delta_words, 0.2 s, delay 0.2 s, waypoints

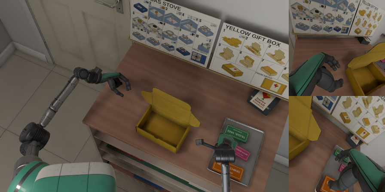R 296 1313 486, -5 100 1, 44 2 90, 64, tips 15 7 124, 24 86 125, 6 87 126, -10 40 66, -21 39 60. L -111 1287 760, 59 63 -51, -57 -13 -81, 32, tips 15 -23 124, 24 -71 125, 6 -70 126, -10 -40 66, -21 -39 59. Base. Camera 1437, -1 87 49, 100 2 0

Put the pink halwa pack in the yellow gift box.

R right 90 down 19 away 17 cw 6 tipright 2 close 26t501521498i499489499m500487498r500500498l500500498 L right 0 tipaway 0 open 1t500500500i500500500m500500500r500500499l500501498 B500500500
